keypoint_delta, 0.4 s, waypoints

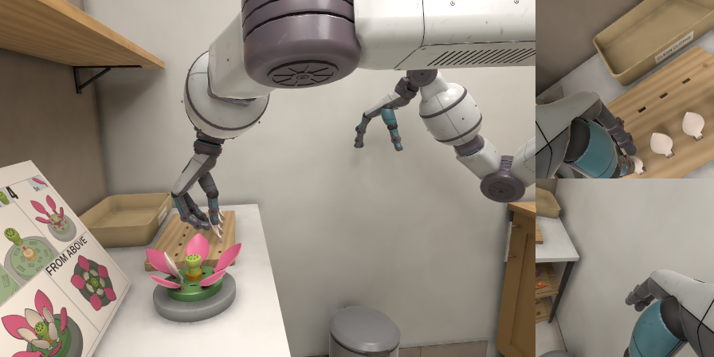R 353 129 1072, 0 100 0, -66 0 75, 119, tips 21 -14 152, 30 130 154, 6 130 155. L -153 270 775, 35 94 2, 93 -35 9, 0, tips 21 -47 154, 34 -66 155, 9 -67 155. Base. Camera 1151, -1 21 98, 100 2 0

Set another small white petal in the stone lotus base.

R500500500500500499500499500t500500500 L499483500t501489496i499506497m500504497 B500500500
